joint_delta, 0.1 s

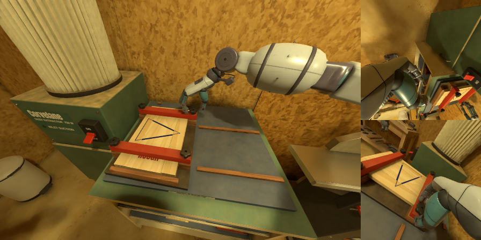R joints 130 44 -92 98 112 -58 -34, 747 -65 909, 1 0 -100, 13 99 0, 47, tips 21 24 153, 30 92 155, 6 92 155. L joints 109 140 -97 130 147 -60 83, 297 473 912, 51 -86 0, 0 0 100, 45, tips 21 -25 153, 30 -90 154, 6 -90 155. Torso joints 294. Base. Head 0 40. Camera 259 -1 1253, 77 0 -64, 0 -100 0

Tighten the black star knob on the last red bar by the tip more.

R469452541410601356238499t499500500i500500500m500500500 L500500500500501499500501t500500500i500500500m500500500 B500500500 E500500
